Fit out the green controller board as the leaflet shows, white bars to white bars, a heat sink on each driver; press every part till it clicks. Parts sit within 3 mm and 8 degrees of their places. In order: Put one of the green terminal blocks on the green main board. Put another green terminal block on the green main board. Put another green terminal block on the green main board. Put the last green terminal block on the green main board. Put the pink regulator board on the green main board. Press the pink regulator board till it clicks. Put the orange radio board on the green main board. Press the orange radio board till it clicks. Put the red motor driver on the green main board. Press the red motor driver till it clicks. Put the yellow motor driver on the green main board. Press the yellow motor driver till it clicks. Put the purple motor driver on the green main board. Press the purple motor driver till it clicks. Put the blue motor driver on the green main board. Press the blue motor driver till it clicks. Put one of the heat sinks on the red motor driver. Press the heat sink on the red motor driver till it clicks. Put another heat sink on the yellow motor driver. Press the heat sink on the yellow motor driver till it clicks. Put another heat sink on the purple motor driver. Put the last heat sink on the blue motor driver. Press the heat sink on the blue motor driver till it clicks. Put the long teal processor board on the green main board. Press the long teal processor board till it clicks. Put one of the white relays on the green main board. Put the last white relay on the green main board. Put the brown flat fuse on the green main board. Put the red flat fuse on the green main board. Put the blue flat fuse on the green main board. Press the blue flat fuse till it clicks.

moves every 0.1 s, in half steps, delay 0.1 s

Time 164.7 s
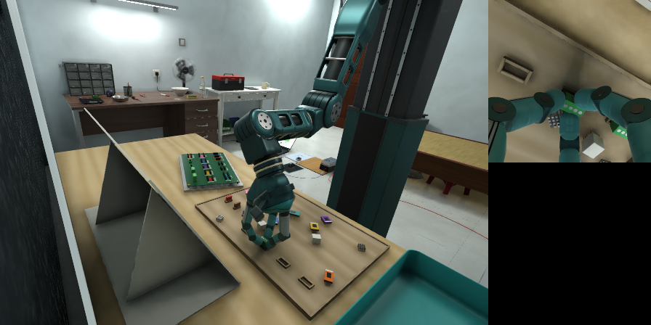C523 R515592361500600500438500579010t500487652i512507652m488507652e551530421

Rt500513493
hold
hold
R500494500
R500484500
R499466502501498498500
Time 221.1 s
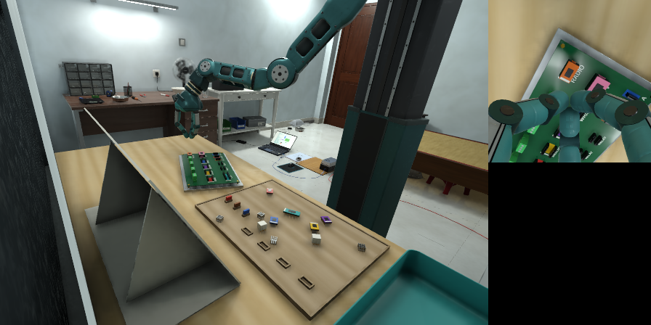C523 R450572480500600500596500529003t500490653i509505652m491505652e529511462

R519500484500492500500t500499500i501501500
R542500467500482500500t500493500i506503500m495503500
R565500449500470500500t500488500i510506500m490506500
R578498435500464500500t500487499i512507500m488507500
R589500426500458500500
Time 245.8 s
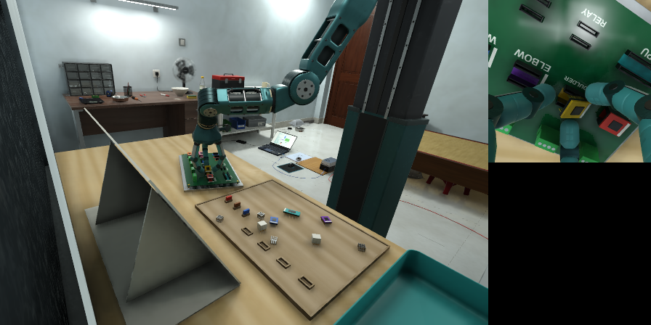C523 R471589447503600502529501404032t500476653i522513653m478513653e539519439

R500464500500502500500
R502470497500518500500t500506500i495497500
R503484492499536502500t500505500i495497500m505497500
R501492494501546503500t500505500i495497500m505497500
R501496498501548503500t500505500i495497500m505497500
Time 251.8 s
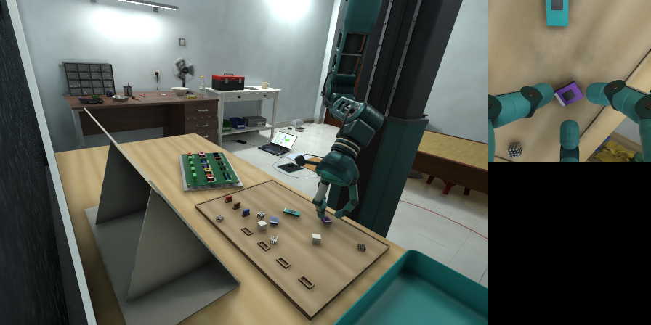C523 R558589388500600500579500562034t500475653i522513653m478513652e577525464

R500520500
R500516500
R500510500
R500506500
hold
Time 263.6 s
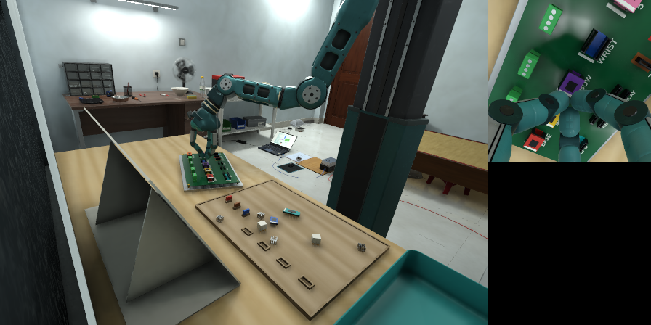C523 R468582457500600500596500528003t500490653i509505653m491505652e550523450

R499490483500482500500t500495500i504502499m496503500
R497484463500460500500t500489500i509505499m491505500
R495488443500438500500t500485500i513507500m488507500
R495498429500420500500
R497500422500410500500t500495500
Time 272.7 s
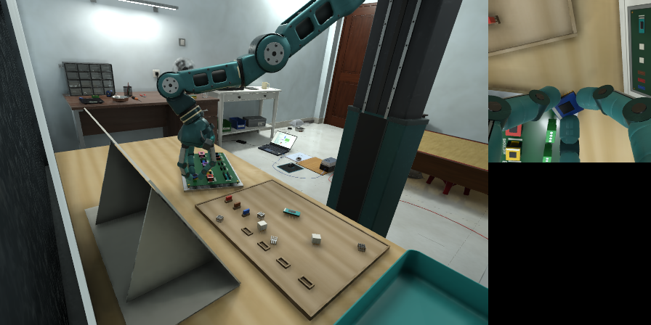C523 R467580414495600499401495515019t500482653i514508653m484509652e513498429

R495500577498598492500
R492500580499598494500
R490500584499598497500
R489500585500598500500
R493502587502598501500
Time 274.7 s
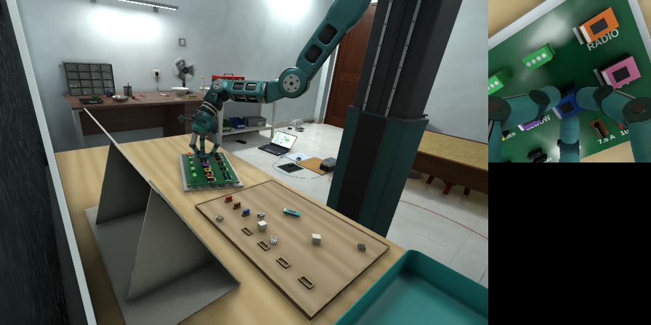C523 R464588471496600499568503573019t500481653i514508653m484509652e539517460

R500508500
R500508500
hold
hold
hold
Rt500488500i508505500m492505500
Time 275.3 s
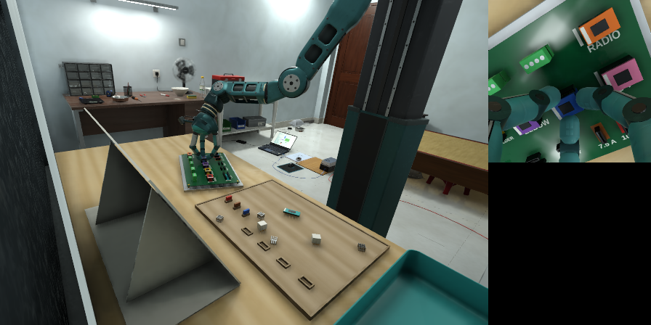C523 R464589471496600499568504573018t500482653i514508653m484509652e538517460

Rt500487498i508505499m491505499
Rt500488498i508505499m491505499
Rt500497500i504502500m496502500
Rt500503501i500500501m500500501
Rt500505501m502499501
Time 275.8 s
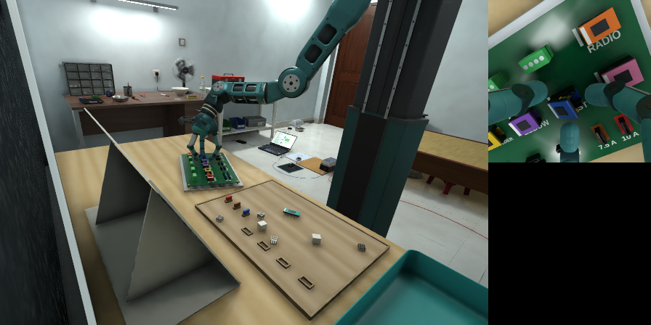C523 R464589471496600499568503573040t500469651i522513652m476514651e538517460

hold
Rt500502500
Rt500501500
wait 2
R500482500t500505500i495497500m504498500
R501466498500502500500
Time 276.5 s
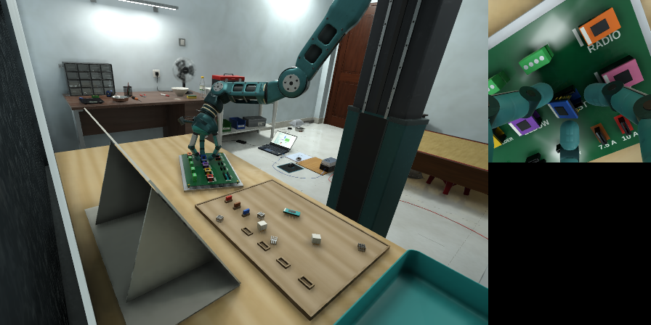C523 R464589471496600499568504573034t500474652i521512653m477513652e538517460

R501468494500514500500t500505500i495497500m504498500
R502482489499528497500t500505500i495497500m504498500
R501492491499536497500t500505500i495497500m504498500
R499496494499536497500t500505500i495497500m504498500
R498498499501536498500t500505500i495497499m504498500
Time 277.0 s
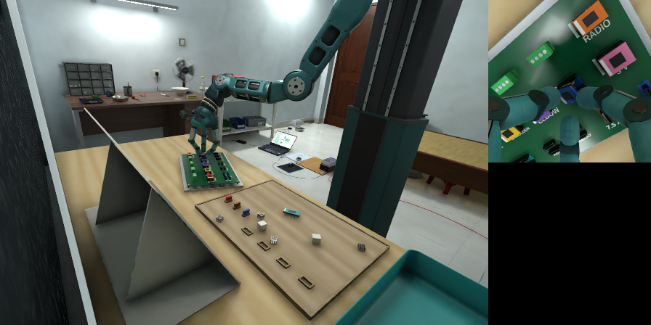C523 R465583469497600499580503560018t500482652i513508653m483510652e542519457

R500498500502536497500t500505500m504498500
R500500500500536496500t500505500i498499500m504498500
R498500499501532498500t500503500m504498500
R500504500500520500500t500501500m501500500
R502506501500508500500t500504498i495497497m505497497
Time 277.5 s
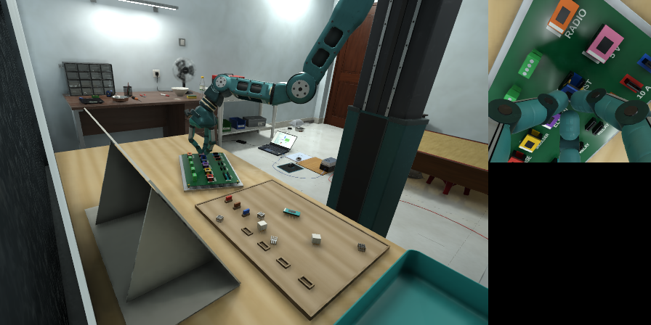C523 R464583469500600500595500532006t500490652i509505653m489507652e544521455

R502510501t500501500i499500500m502499500
R500512500t500499501m502499501
R500512500t500499501i501501501
R500510500
R501510498
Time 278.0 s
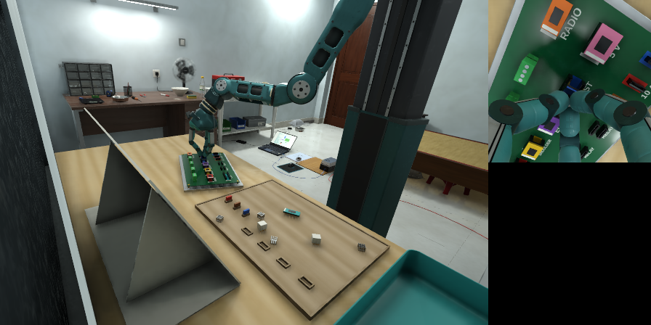C523 R465586469500600500596500528003t500490653i508505653m491505653e544521455

R500510500
R500512500
R500514500
R500520500
R498526499i501501501
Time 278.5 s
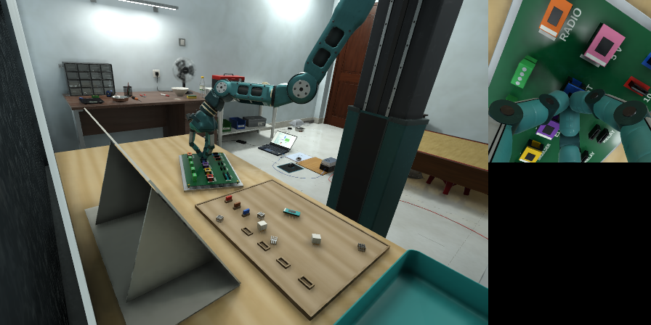C523 R465587469499600500596501528002t500490653i508504652m491505653e544521455

R500524500i502501501
Ri503502502
R500510500
R500500500i503502502
R500490500
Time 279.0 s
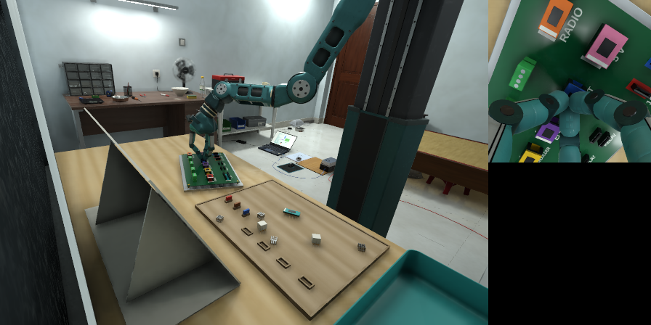C523 R465588469499600500596501529001t500490653i507504652m492505652e544520455

R500478500m499501501
R501468498i501500500
R503468499i499499500
R500480500
Ri499499500
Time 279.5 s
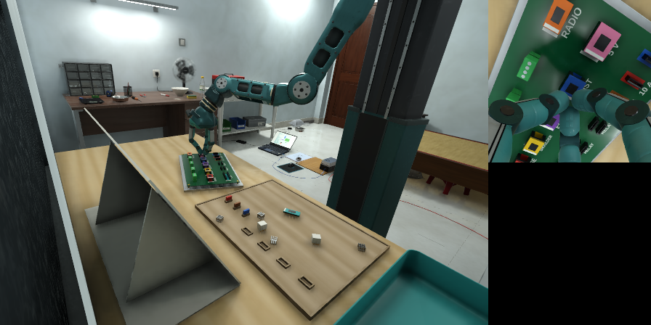C523 R465583469499600500596501529004t500490653i510506653m491505653e545521454

Ri499500499
hold
R502498497t500498500i502501500m498501500
R515492479500492500500t500492500i507504500m494504500
R529486457500484500500t500488500i510506500m490506500
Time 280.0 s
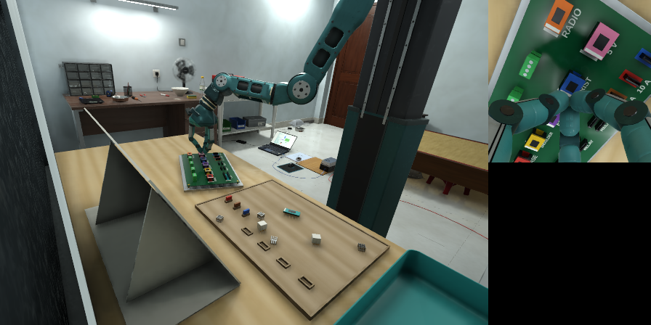C523 R465582469500600500596500529004t500490653i509505652m491505653e545521454

R546490430500474500500
R560496408500466500500m495503500
R573500395500460500500
R580500390498458499500
R585500390499456497500
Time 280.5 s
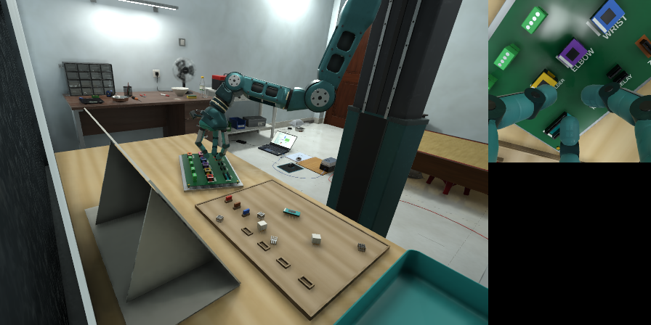C523 R478580450499600501586501552026t500478653i518511652m482511653e559525448

R586500393498456499500
R588502397498458499500
R590502398498458499500
R594500398498458499500
R596500399498458499500
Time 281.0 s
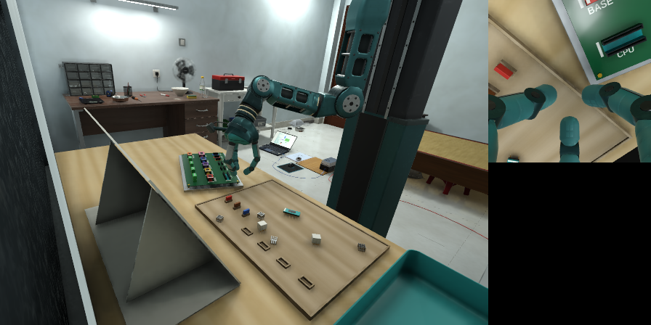C523 R501580422499600501559500581027t500478653i519511652m481511653e577527445

R598502403498458499500
R599502406498458499500
R600500407498458499500
R602500408498458496500
R604500409498460496500
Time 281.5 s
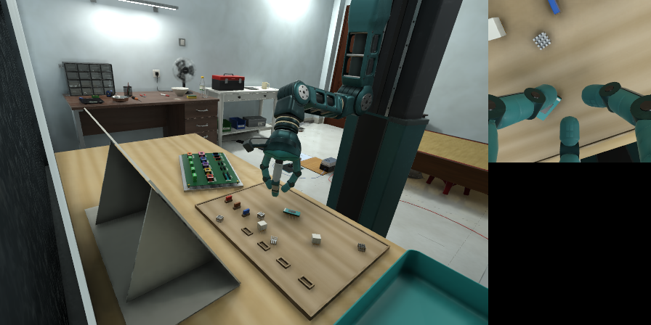C523 R527580396499600501524499597027t500478653i519511652m481511653e585526452

R606500413498460499500
R608500414498460499500
R609502415497460498500
R605512422498462496500
R594522432498466496500
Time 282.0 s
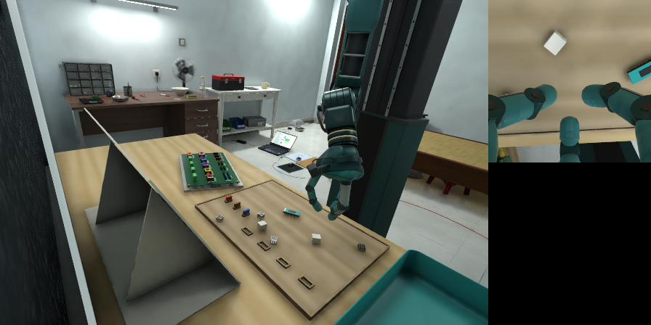C523 R556580374499600501487499599027t500478653i519511652m481511653e578527452

R568534451499478497500
R540540470498488499500
R516528486
hold
hold
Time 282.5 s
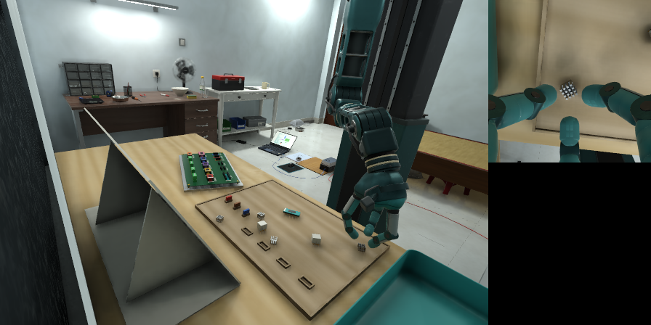C523 R571588363499600500469499595027t500478653i519511652m481511653e575527445

hold
R500500500
hold
R500506500
R500516500
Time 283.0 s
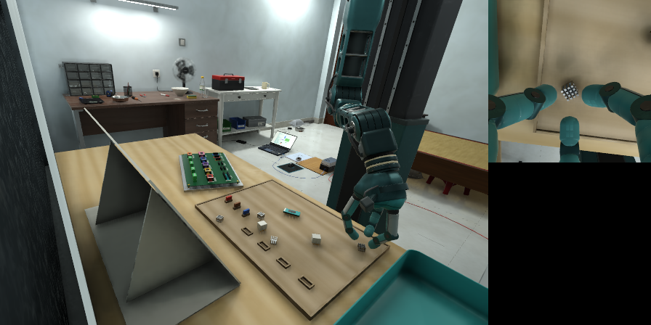C523 R571588363499600500469500595027t500478653i519511652m481511653e575527445

R500522500501498498500
R500522500
R498518499
R500514500
R500508500
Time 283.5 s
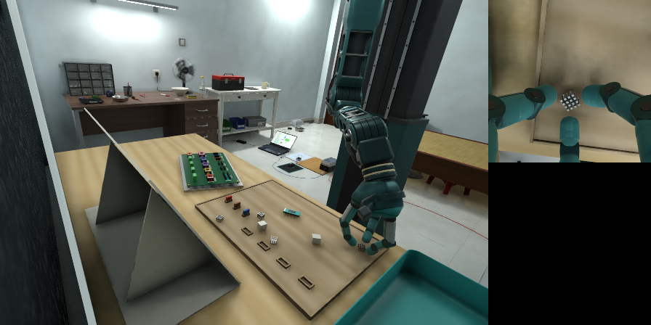C523 R571592363500600500468500595027t500478653i519511652m481511653e575527444

hold
hold
Rt500504500i498499500m503498500
Rt500509500i493496500m505497500
Rt500506500i491495500
Rt500506500i495497500m505497500
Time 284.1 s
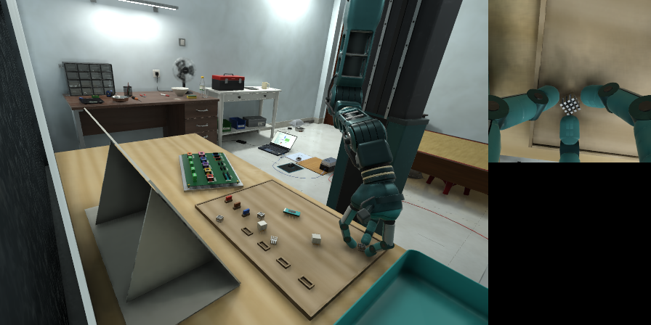C523 R571593363500600500468500595021t500482653i517510653m484509653e575527444

Rt500502499i499499499m502499499
Rt500506497i494497496m507496496
Rt500510495i488493493m513493493
Rt500509496i490494495m511493494
hold
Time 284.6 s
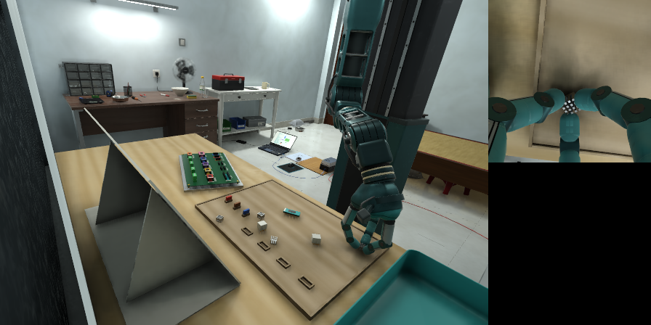C523 R571593363500600500468500595012t500486652i512507652m486508653e575527444

hold
R500494500t500509496i491495495m512493494
R500484500m512493493
R499466502t500509495i490494494
R493452507500504500500m512492493
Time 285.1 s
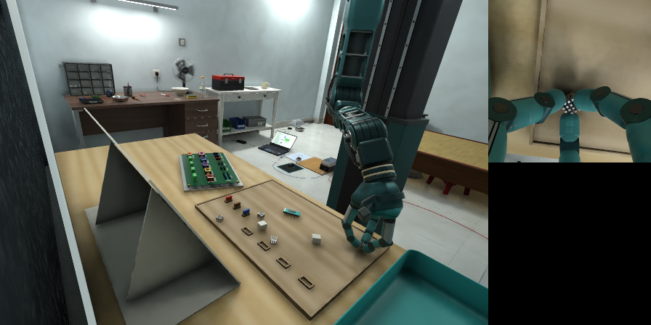C523 R571592363500600500468500595012t500486652i511507652m486508652e575527445

R465448525500512500500
R436452545500520500500t500510495i489494494m513492492
R416470563500528500500t500511494i488493493m515491491
R403486572500532500500t500512494m515491491
R397498578502532501500m515491491
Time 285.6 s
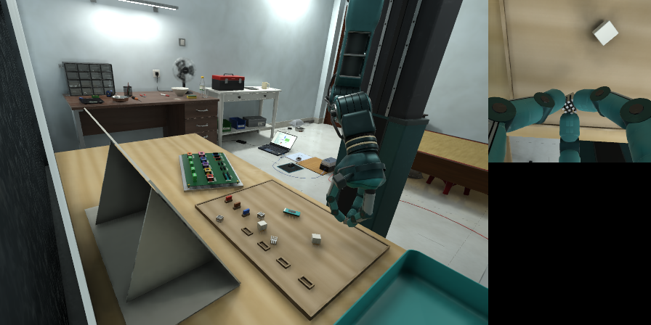C523 R559580371501600499481501598011t500486652i511506652m487508652e578527451

R396500576502534501500
R399502576502534501500
R397502575502534501500
R396502576503534502500
R396502576503534502500
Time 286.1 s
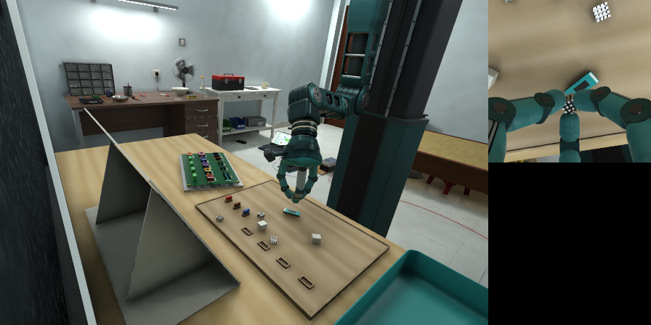C523 R533580391501600499512501599011t500487652i511506652m487508652e584526452

R396502576501532503500
R394500575501532503500
R396500576502534501500
R395500578503534499500
R395502578502534501500
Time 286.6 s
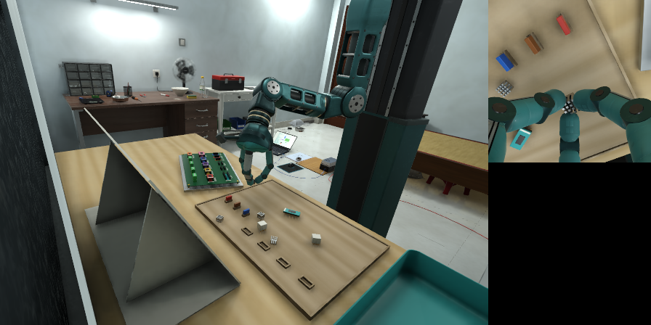C523 R505580411501600499541501591011t500487652i511506652m487508652e576527445

R396502576502534501500
R402504571502532501500m515490491
R413508564502528501500m515490491
R442522544502518501500m515490491
R469532523502510501500m515490491
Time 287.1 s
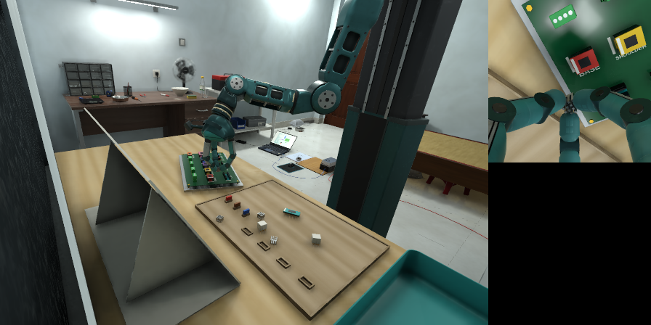C523 R479581431501600499565500576011t500487652i511506652m487508652e557525445

R488524509m515490491
Rm515490491
Rm515490491
R501500498502500501500m515490491
Rm515490491
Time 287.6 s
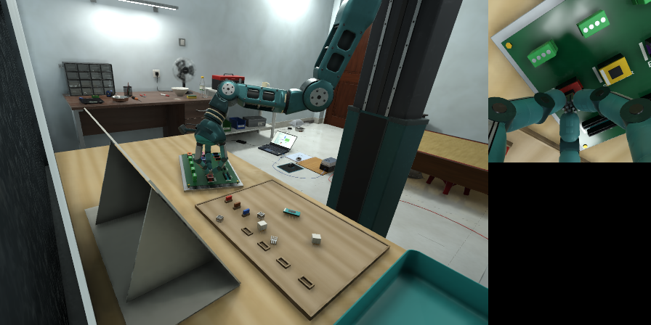C523 R475585434501600499569500573011t500487652i511506652m487508652e553524446

R500500500m515489491
Rm515489491
R500504500498500499500m515489491
R499508502497500498500m515489491
R497510501m515489491
R498510499498500499500m515489491
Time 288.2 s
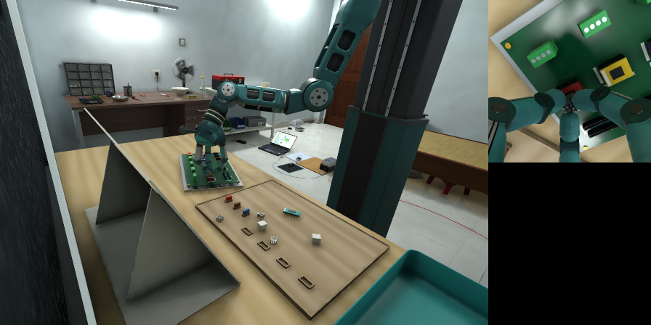C523 R475586434501600499569500573011t500487652i511506652m487508652e553524446

R500506500m515489491
Rm514489491
Rm514489491
Rm515489491
Rt499514493i485492491m518487488
Rt499521488i476487483m526483480
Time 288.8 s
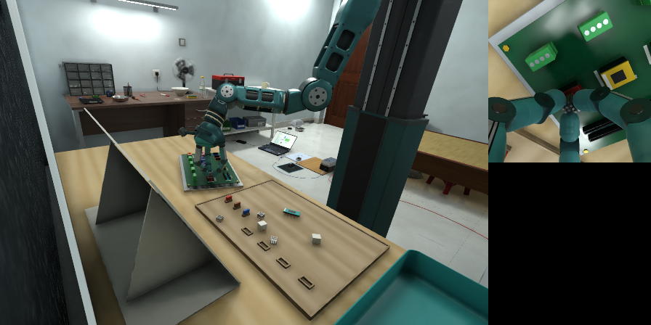C523 R475588434502600498569500573011t500487652i511506652m487508652e552524446

Rt499522487i475486482m527482479
R501506498t499522487m527482479
R501510498t499522487i476487483m527482479
R501514498t499522487i477487483m527482479
R501518498t499522487m527482479
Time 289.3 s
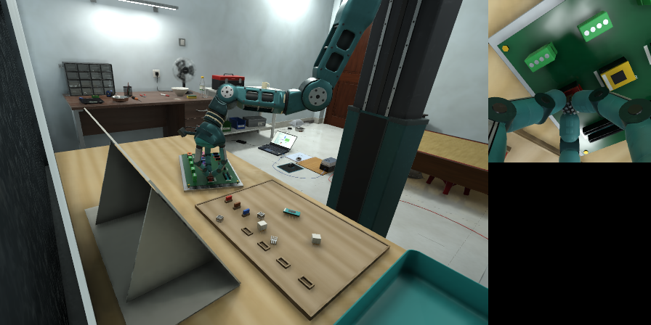C523 R475588434501600498569500573009t500487652i510506651m487508652e552524446

R501518498t499522487m527482479
Rt499522487i478488485m526482480
R501508498t499522487i479488486m526482480
R502504497t499522487m526481480
R502502497t499522487m527481479
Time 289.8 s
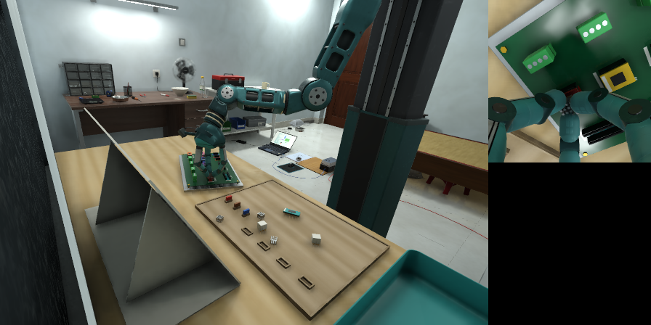C523 R475588434501600498569500573008t500487652i509505650m487507651e552524446

Rt499522487m526481480
Rt499522487m526481480
Rt499522487m526481479
Rt499517491i484491490m521485486
Rt500506497i494497497m508494496
Rt500499500i501500500m499500500
Rt500499500
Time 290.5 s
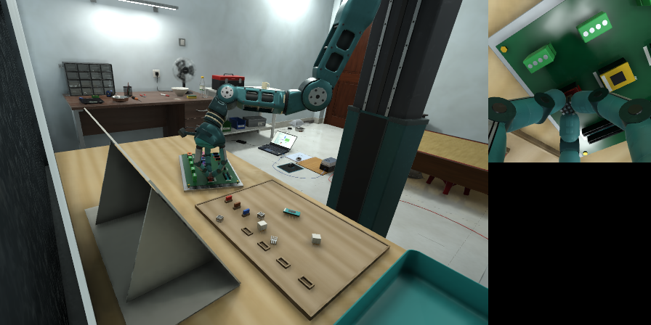C523 R475588434501600498569500573011t500486652i510506651m486508652e552524446

Rt500499500i501501500m499501500
R501504498t500498500i501501500m499501500
Rt500494500i505503500m495503500
Rt500491500i509505501m493504500
Rt500493500i511506502m495503500
Rt500497500m498501500
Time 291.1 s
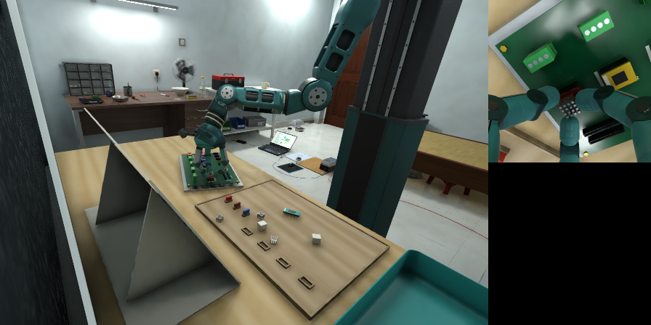C523 R475589434502600498569500573023t500479652i515508650m481511652e552524446

Ri503501501
hold
Ri499499500
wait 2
R500480500t500505500i496498500m503498500
R500464500
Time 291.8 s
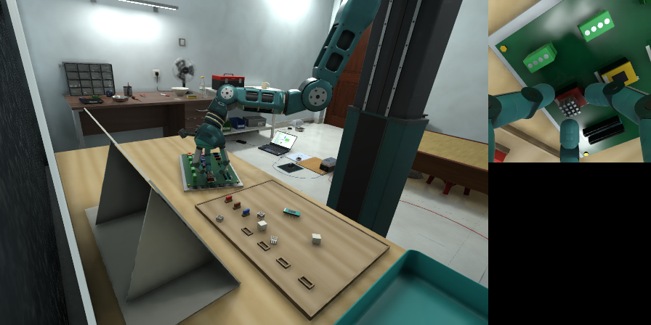C523 R475589434502600498569500573032t500476652i521512652m479512652e552524446

R498468499502500501500t500505500i496498500m503498500
R497482498503500502500t500505500i496498500m504498500
R497492498503500502500t500504500i496498500
Rt500505500i496498500m504498500
Rt500505500i496498500m504498500
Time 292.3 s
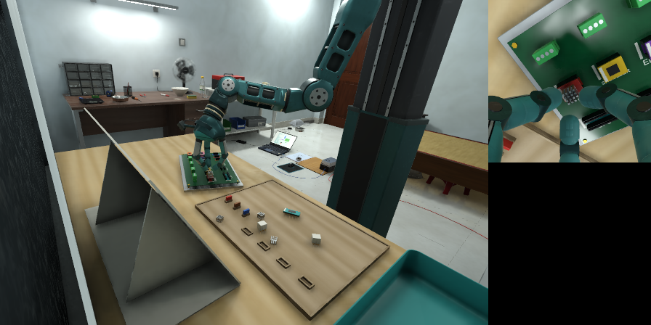C523 R474582434500600500569500573018t500484652i516509652m484509652e553524445

Rt500505500i496498500m504498500
R502502501i496498500m504498500
R502504501i496498500m504498500
R500508500t500502499i497499499m502499499
R500512500t500507497i492495495m508496496
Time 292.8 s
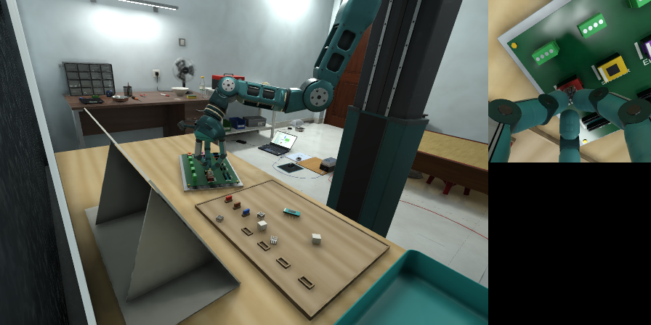C523 R475583434500600500569500572006t500490652i510506653m489506652e553524445

R500510500t500501499i498499499m501499499
R501508498t500503498i494497497m505497497
R501506498t500501500i498499500m502499500
R501504498t500501500i498499499
R501504498
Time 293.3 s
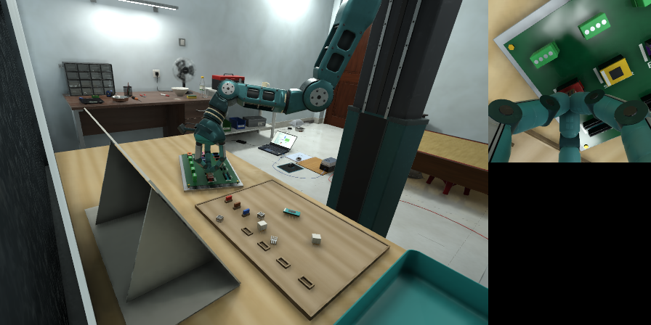C523 R475585434500600500569500572000t500492651i507504651m492504651e553524445

R500506500t500499501i501501501m499500501
R500512500
R500518500
Rm499501502
Ri502501502
